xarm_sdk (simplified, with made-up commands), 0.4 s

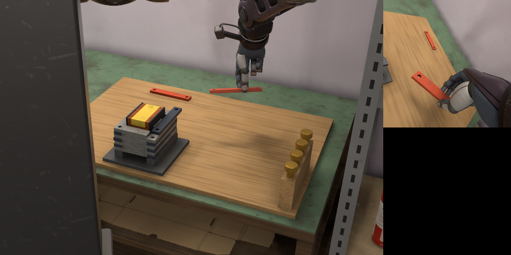R 369 -452 148, -28 4 -96, 95 -14 -28, 14, tips 13 23 105, 20 50 105, 5 50 105, -9 36 47, -19 35 43. Base. Camera -719 -152 700, 85 -14 -51, -16 -99 1
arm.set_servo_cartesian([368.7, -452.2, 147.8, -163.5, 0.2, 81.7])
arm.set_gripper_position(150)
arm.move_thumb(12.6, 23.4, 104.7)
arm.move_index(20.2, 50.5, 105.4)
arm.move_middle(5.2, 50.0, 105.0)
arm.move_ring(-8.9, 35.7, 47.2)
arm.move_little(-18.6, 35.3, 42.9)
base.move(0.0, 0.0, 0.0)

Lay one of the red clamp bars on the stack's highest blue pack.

arm.set_servo_cartesian([390.0, -399.4, 141.6, -159.0, 0.0, 110.7])
arm.set_gripper_position(2)
arm.move_thumb(15.4, 49.1, 95.2)
arm.move_index(17.6, 39.6, 101.4)
arm.move_middle(4.5, 39.5, 100.0)
arm.move_ring(-9.1, 35.9, 47.0)
arm.move_little(-18.4, 35.3, 42.9)
base.move(-0.2, -0.2, 0.0)
